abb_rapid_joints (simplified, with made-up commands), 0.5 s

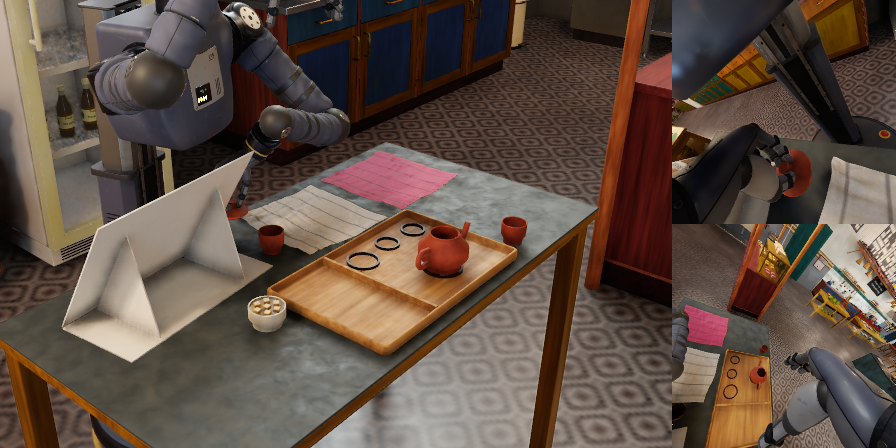R joints 110 42 -48 98 103 -103 21, 430 -156 1351, 3 3 -100, 70 71 5, 96, tips 15 -12 123, 21 106 124, 4 106 125, -13 107 122, -28 104 102. L joints 41 17 -74 126 80 -92 -55, 184 -22 876, 1 -3 -100, 90 43 0, 11, tips 15 -34 124, 22 -60 125, 4 -61 125, -13 -54 122, -28 -56 109. Torso joints 698. Base. Camera 1082 -1489 1710, -36 81 -46, 92 40 0
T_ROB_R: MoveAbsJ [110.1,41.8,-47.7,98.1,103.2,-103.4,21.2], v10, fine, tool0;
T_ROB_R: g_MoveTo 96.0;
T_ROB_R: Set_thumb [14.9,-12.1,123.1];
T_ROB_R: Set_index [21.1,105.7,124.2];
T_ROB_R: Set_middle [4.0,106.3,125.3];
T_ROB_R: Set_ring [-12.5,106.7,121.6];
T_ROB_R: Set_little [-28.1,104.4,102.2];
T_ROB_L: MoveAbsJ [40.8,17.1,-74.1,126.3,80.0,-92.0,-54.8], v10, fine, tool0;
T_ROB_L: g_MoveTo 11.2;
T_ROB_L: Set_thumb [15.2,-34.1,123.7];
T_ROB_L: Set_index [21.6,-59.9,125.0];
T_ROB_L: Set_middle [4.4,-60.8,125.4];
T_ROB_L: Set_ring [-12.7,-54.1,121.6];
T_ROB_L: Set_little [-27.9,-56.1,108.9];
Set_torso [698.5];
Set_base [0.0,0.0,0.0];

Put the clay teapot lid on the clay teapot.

T_ROB_R: Set_thumb [14.9,-12.0,123.1];
T_ROB_L: MoveAbsJ [43.4,19.6,-68.5,123.7,83.4,-91.6,-54.4], v100, fine, tool0;
T_ROB_L: g_MoveTo 0.1;
T_ROB_L: Set_thumb [16.1,-45.6,120.0];
T_ROB_L: Set_index [20.8,-51.5,122.3];
T_ROB_L: Set_middle [4.7,-55.1,123.3];
T_ROB_L: Set_ring [-12.7,-54.1,121.7];
T_ROB_L: Set_little [-27.9,-56.0,109.0];
